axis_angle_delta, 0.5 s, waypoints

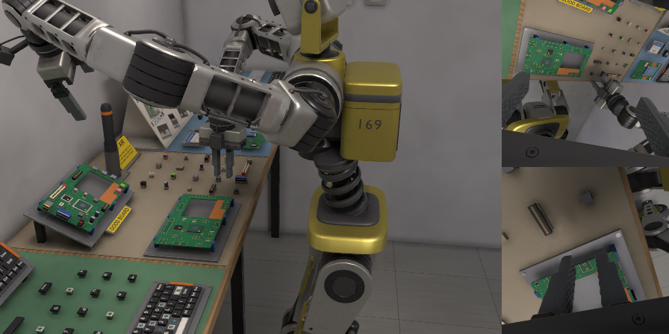R 285 -146 934, 1 4 -100, -98 20 0, 22. L 475 180 1243, -9 -54 -83, 16 -83 53, 110. Base. Camera -37 1197 1569, 17 -90 -41, -98 -18 -2

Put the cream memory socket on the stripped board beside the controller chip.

right position: -1.9 -14.6 -3.3; rotation: -0.19 0.01 0.98 10.0
left position: 0.0 0.0 0.0
base: 0.0 0.0 0.0
